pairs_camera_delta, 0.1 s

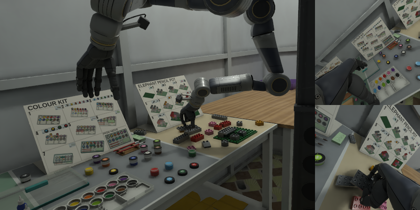R 148 111 1174, 8 97 21, -42 -16 90, 19, tips 17 23 106, 17 70 108, 7 43 64, -10 41 57, -21 41 52. L -140 -29 636, 9 97 21, 65 10 -75, 96, tips 15 12 123, 21 -106 124, 4 -106 125, -13 -107 122, -28 -104 102. Base. Camera 422, -9 -97 -21

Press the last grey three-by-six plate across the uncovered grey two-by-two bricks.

R: position x=+49 y=-3 z=-12 rotation rx=-0.3 ry=-3.6 rz=-0.8 grip=-15 thumb thumb_x=+1 thumb_y=+8 thumb_z=-3 index index_x=+1 index_y=-8 index_z=-3 middle middle_x=+0 middle_y=+1 middle_z=-1 ring ring_x=+0 ring_y=+1 ring_z=-1 little little_x=+0 little_y=+1 little_z=-1 | L: position x=+0 y=+0 z=+0 rotation rx=-0.1 ry=+0.0 rz=+0.0 thumb thumb_x=+0 thumb_y=+0 thumb_z=+0 | base forward=+0 left=+0 turn_left=+0.0
